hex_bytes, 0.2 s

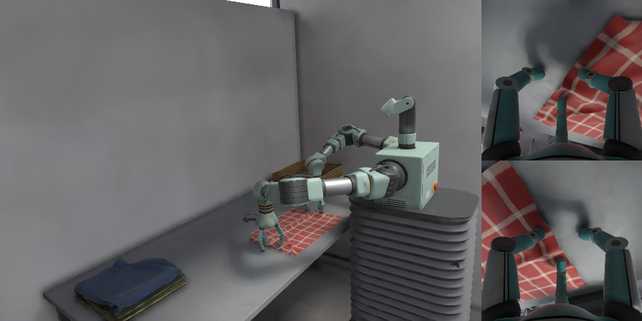R 330 697 1686, 0 100 0, 99 0 -16, 63, tips 0 -39 147, 33 19 147, -36 20 147. L 59 697 1343, 0 100 0, -37 0 93, 61, tips 0 38 146, 33 -19 147, -35 -20 146. Base. Camera 1492, -2 24 97, 100 8 0

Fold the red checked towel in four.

7F48007E080080080091280080C7FE8008008008167F88057F77FE7E680080080093A80080080080080080081D802803800800800
